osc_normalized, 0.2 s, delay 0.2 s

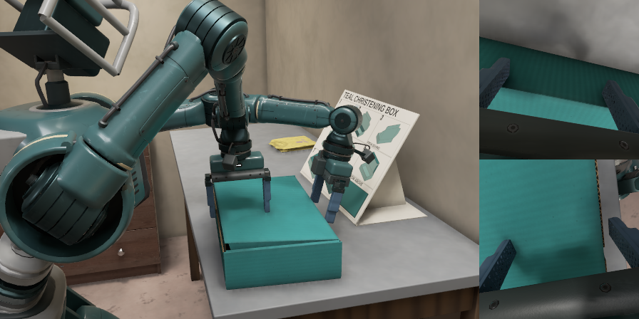R 355 51 100, 2 0 -100, -99 14 -2, 107. L 550 57 73, -25 4 -97, -12 -99 -1, 107. Base. Camera 148 -862 497, 22 93 -29, 97 -24 -4

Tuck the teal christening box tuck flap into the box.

[0.002, 0.001, -0.004, 0.000, 0.000, 0.000, -0.96, 0.000, 0.000, 0.000, 0.000, 0.000, 0.000, -0.95, 0.000, 0.000, 0.000]
